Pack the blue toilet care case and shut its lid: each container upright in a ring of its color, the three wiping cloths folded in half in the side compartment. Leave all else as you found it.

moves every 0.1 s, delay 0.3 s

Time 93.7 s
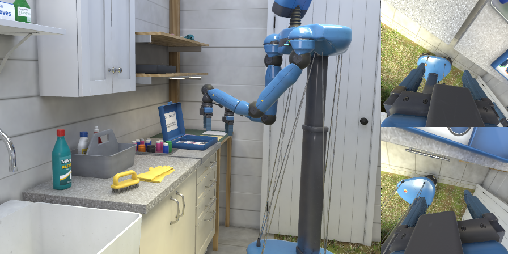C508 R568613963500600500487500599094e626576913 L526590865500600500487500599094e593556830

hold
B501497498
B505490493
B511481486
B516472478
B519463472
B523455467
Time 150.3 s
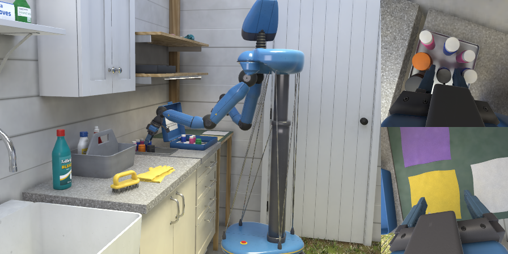C508 R542610999458590511527500596094e603600999 L429623925457590507517500599044e531583902

hold
hold
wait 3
L500500500500500500494
hold
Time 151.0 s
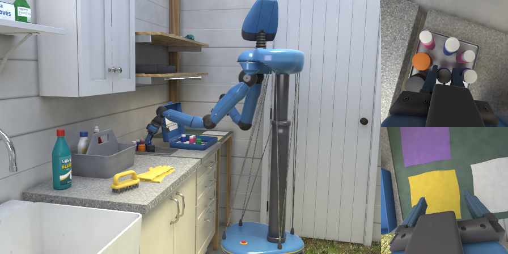C508 R543610999458590511527500596094e603600999 L429623925457590507517500599034e531583902

hold
L503492499
L507485499
L516483497
L526484496
L534486494
L538488494
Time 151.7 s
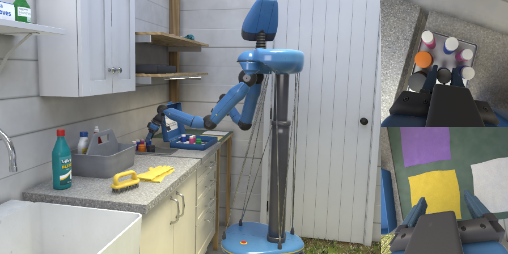C508 R542610999458590511527500596094e603600999 L432618924457590507517500599034e533585901

L539490498
L537491504
L536492512
L535493519
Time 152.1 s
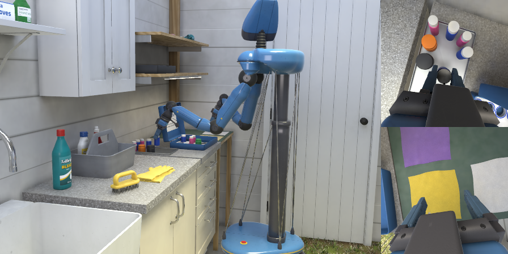C508 R543610999458590511527500596094e603600999 L448613922456590507517500599034e544592899

L534494522
L532494524
L526496529500502499500
L519499534500503499500
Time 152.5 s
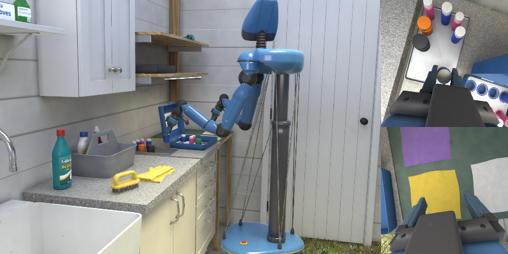C508 R542610999458590511527500596094e603600999 L466609930456590507517501599034e554597900

L513500538500503500500
L511500540501504500500
L511500540501504500500
L511500540500504500500
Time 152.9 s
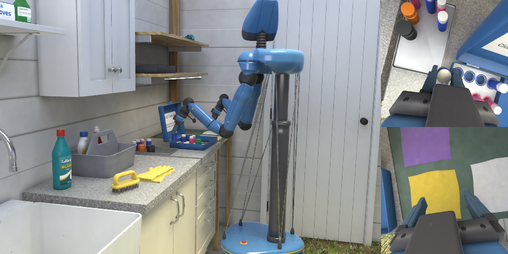C508 R543610999458590511527500596094e603600999 L473609943457590508520501598034e558597905

L510500540500504500500
L510500539501504500500
L510500537501504500500
L509500532500503500500
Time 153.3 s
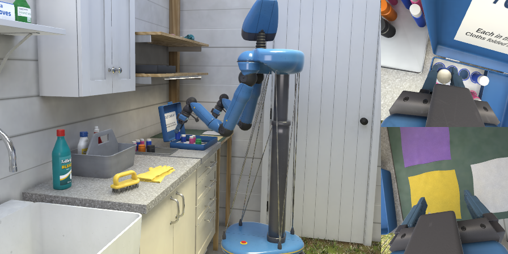C508 R543610999458590511527500596094e603600999 L478609961458590511526501597034e558596912

L507500525500503500500
L505501518
L503508509
L501514502
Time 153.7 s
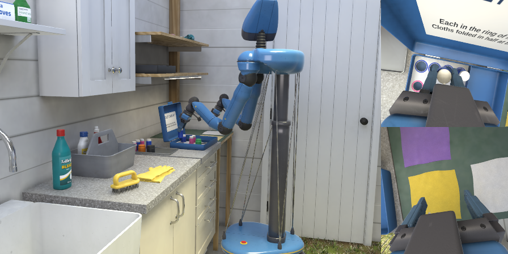C508 R542610999458590511527500596094e603600999 L483609976458590513531500595034e557593918

L500514499
L500511499
L500508500
L500504500
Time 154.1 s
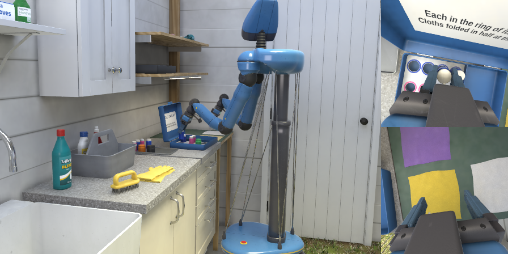C508 R542610999458590511527500596094e603600999 L483614978458590513531500595034e559594918

hold
hold
L500500500
L501502500
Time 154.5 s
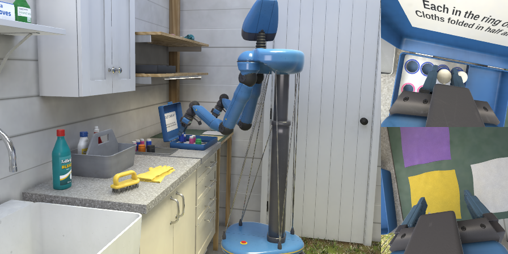C508 R543610999458590511527500596094e603600999 L483617978458590514531500595034e559594917

L501503500
L501504500
L500504500
L500505500
L501505499
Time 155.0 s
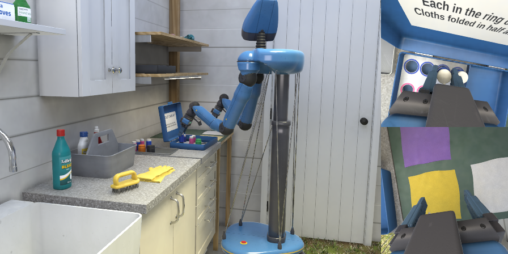C508 R542610999458590511527500596094e603600999 L483618978458590514531500595034e560595917

L501504499
L500504500
L500504500
L500504500
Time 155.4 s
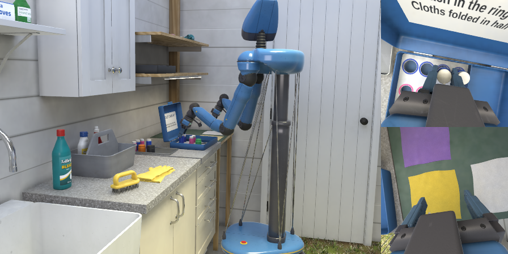C508 R542610999458590511527500596094e603600999 L483620978458590514531500595034e560595916

L500504500
L500504500
L501504500
L501504500
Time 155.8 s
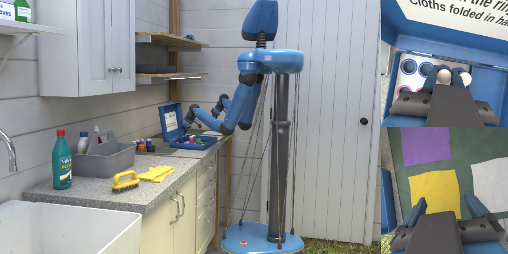C508 R543610999458590511527500596094e603600999 L483622978458590513531500595034e560595916

L500504500
L500500500500500500500
hold
hold
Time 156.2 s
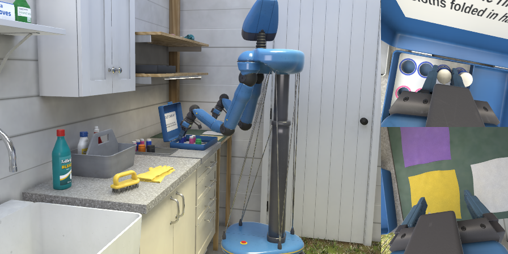C508 R543610999458590511527500596094e603600999 L483623978458590514531500595034e561596915

hold
hold
hold
L500500500500500499510
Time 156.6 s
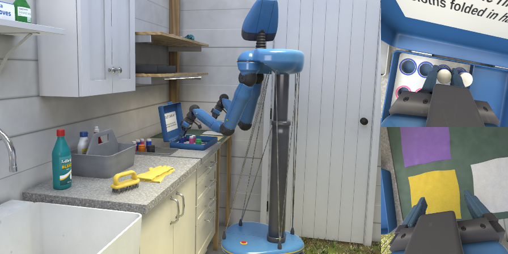C508 R542610999458590511527500596094e603600999 L483623978458590514531500595034e561596915

L500500500500500499505
hold
hold
hold
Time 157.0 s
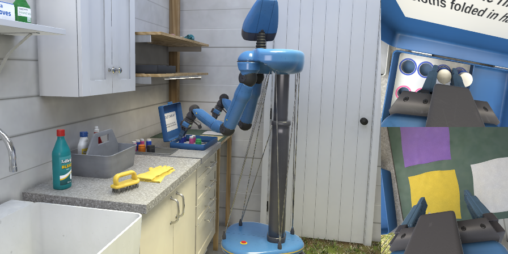C508 R542610999458590511527500596094e603600999 L483623978459590514531500595034e561595915

hold
hold
L500495500
L500490500
L500484500
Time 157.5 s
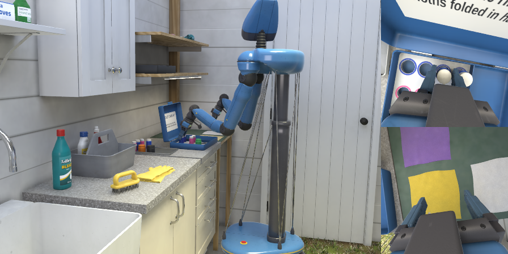C508 R543610999458590511527500596094e603600999 L483623978459590514531500595039e561595915

L500480500
L500480498
L499483496
L499488497
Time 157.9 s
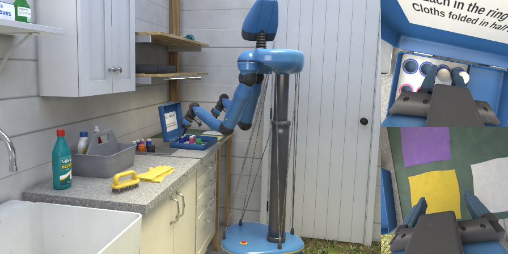C508 R543610999458590511527500596094e603600999 L483617978459590514531500595039e559594917

hold
hold
L498500491500500500505
L495499480
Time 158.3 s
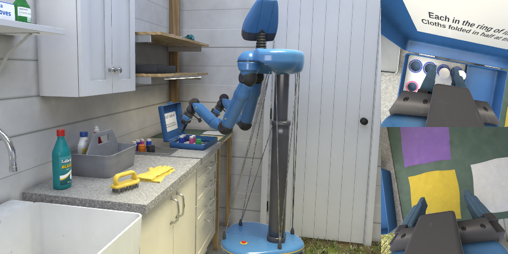C508 R543610999458590511527500596094e603600999 L483612977459590514531500595039e558594918

L492499472500499500500
L490499466
L490499462500499500500
L490498461
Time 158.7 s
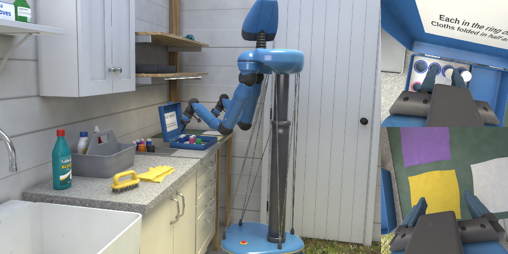C508 R543610999458590511527500596094e603600999 L481611969459590514531500595040e558595914

L490499461500499500500
L489498462499498500500
L488499463499498500500
L485499464
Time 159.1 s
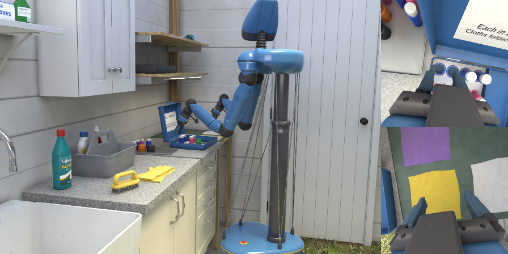C508 R542610999458590511527500596094e603600999 L476611952458590513529499596044e559597907

L480499469500498500500
L474499475
L468499482500498500500
L463499488
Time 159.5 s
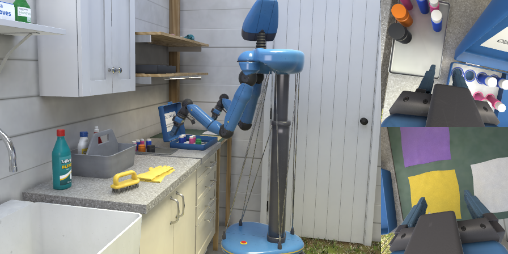C508 R543610999458590511527500596094e603600999 L467610935458590512527500596044e556597902

L462500496499498501500
L462500502
L463500509500499500500
L463500513
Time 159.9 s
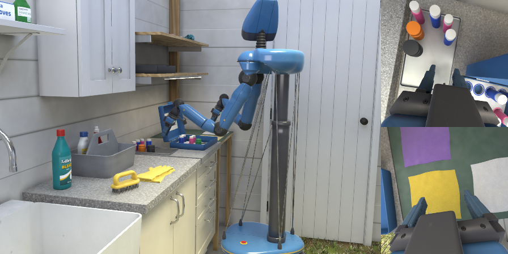C508 R542610999458590511527500596094e603600999 L453611932458590511524500597044e545592902

L466500514500499501500
L470500513500499501500
L477500511
L484501508
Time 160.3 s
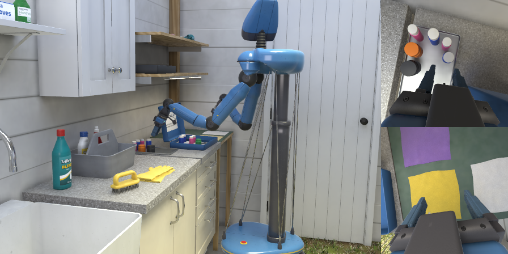C508 R542610999458590511527500596094e603600999 L435611937458590510523500597044e533583906

L492509505
L499518502
L501521500
L500519500
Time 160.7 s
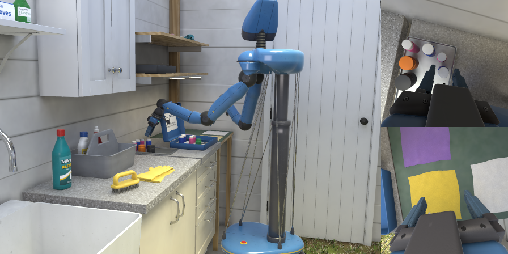C508 R542610999458590511527500596094e603600999 L429613940458590510523500597044e527578909

L500515500
L501511500
L500507500
L500504500
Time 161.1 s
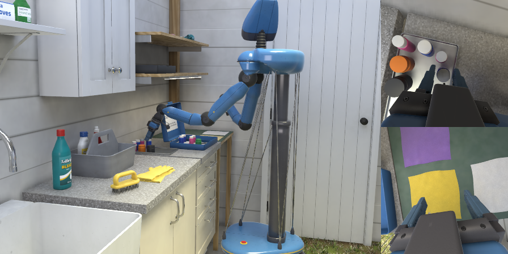C508 R542610999458590511527500596094e603600999 L429621940458590510523500597044e528579908

hold
hold
L500499500500499500485
hold
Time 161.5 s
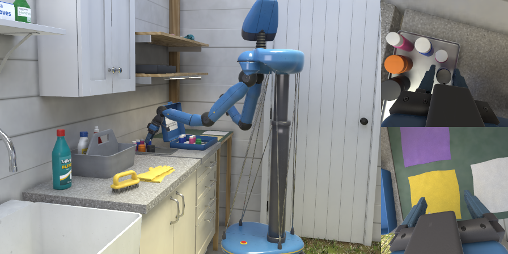C508 R543610999458590511527500596094e603600999 L429624940458590510523500597044e529580908

hold
hold
hold
hold
hold
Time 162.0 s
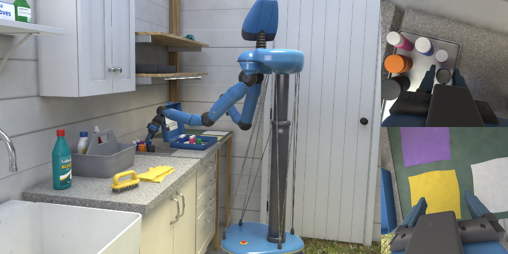C508 R542610999458590511527500596094e603600999 L429623940457590509522500598035e529579908

L500500500500500500494
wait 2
L503492499
L508484497
L517483493
L527485489
L534486486
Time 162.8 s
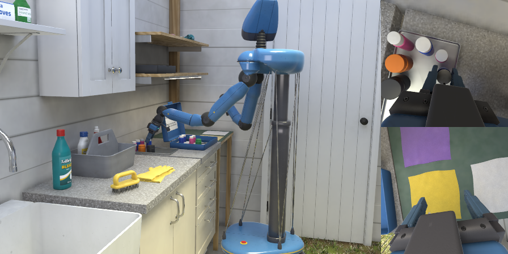C508 R542610999458590511527500596094e603600999 L430621940457590509522500598034e530581908

L538488485
L539490486
L539490488
L539491496
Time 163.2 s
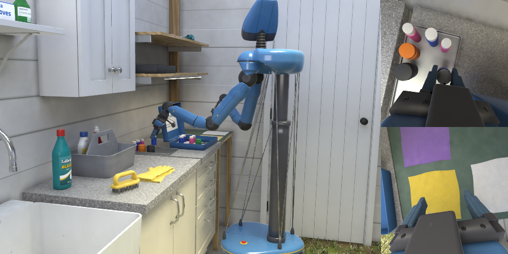C508 R542610999458590511527500596094e603600999 L442614934457590510522500598034e540589904

L540493506
L538494514
L534495521500501500500
L525498529500503500500
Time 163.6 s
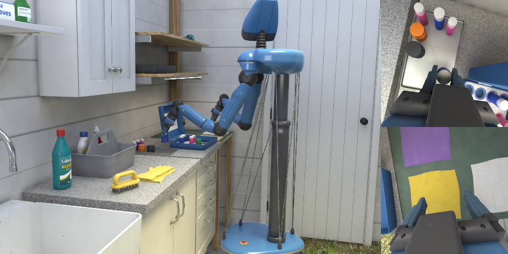C508 R542610999458590511527500596094e603600999 L459610931457590510522500598034e552596901

L517501537500504499500
L512501541500504499500
L510501542500504500500
L509501540501504500500
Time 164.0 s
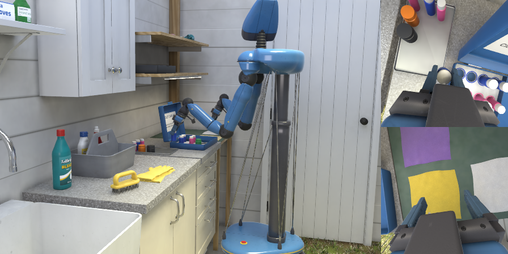C508 R543610999458590511527500596094e603600999 L473609941457590510525500597034e558598904

L508500534501503500500
L507500526500502500500
L505502519500502500500
L502508510
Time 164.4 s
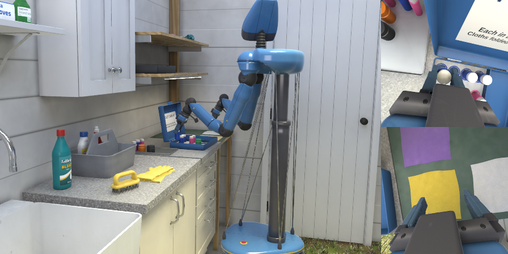C508 R542610999458590511527500596094e603600999 L477610959458590513530500595034e558596911

L501514502
L501515499
L500511499
L500508500
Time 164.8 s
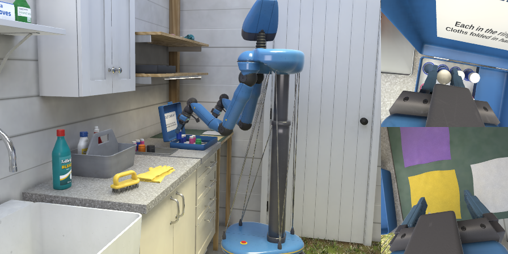C508 R543610999458590511527500596094e603600999 L479612966459590514532500595034e558596912

L500504500
hold
L500500500
hold
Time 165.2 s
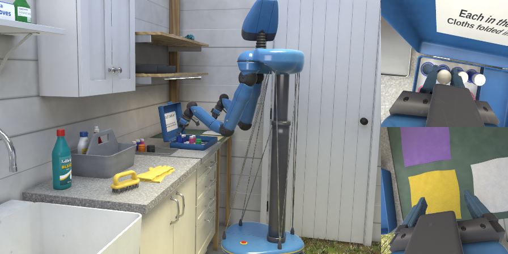C508 R543610999458590511527500596094e603600999 L479617966459590514532500595034e560597911

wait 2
L500501500
L500502500
L501504500
L501505500
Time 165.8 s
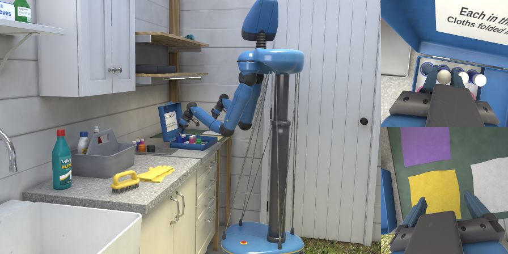C508 R542610999458590511527500596094e603600999 L479617966459590514532500595034e560597911

L500505500
L500505500
L500505500
L500504500
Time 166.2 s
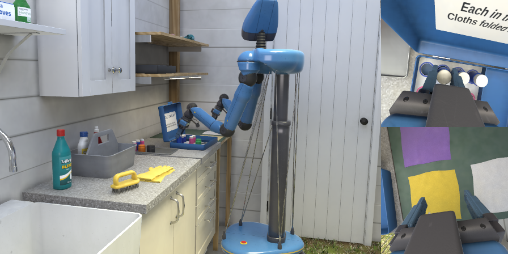C508 R542610999458590511527500596094e603600999 L479619966459590514532500595034e560597911

L501504500
L501505499
L500505499
L500505500
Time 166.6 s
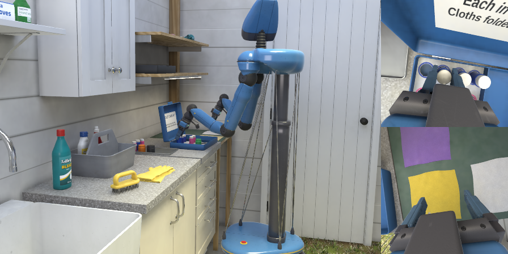C508 R542610999458590511527500596094e603600999 L479622966459590514532500595034e561597910

L500504500
hold
hold
hold
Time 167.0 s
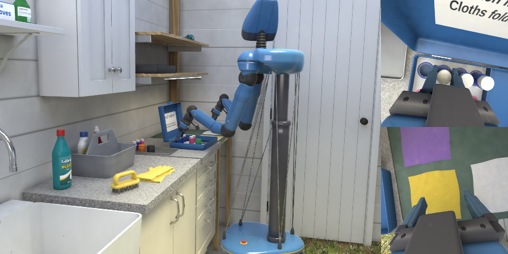C508 R543610999458590511527500596094e603600999 L479623966459590514532500595034e561597910

L499500500
hold
hold
L500500500
L500500500500500501510
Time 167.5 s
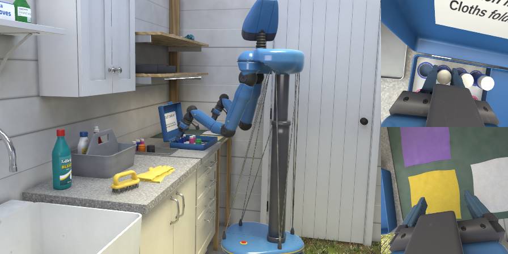C508 R543610999458590511527500596094e603600999 L479623966459590514532500595034e561597910

L500500500500500500506
L500500500500500500500
hold
hold
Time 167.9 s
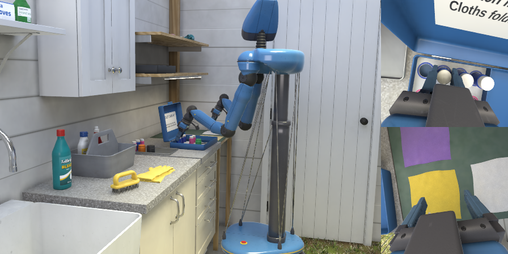C508 R543610999458590511527500596094e603600999 L479623966458590514532500595034e561597910

hold
hold
L500497500
L501493500
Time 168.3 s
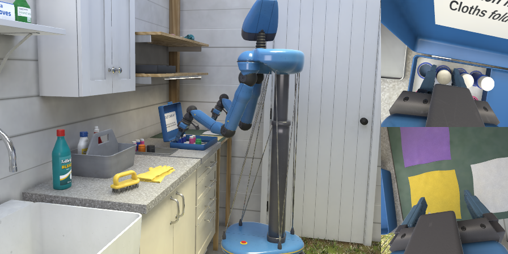C508 R542610999458590511527500596094e603600999 L479624966458590514532500595040e561597910

L501487500
L501482500
L500480499
L499481497
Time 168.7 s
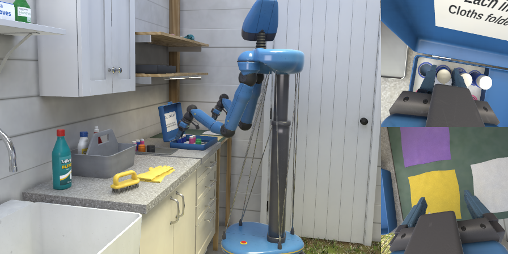C508 R542610999458590511527500596094e603600999 L479621966458590514532500595040e561597910

L499487497
hold
L500499499
hold
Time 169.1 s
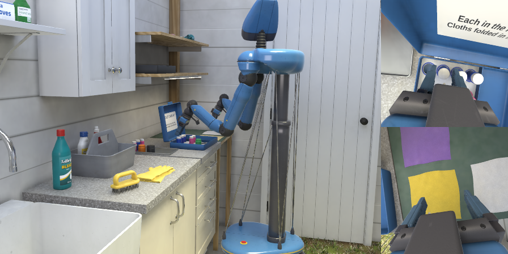C508 R543610999458590511527500596094e603600999 L479613965458590514532500595040e559596912

L500500500500500500522
L498500495
L496499486
L494498477
L492498470
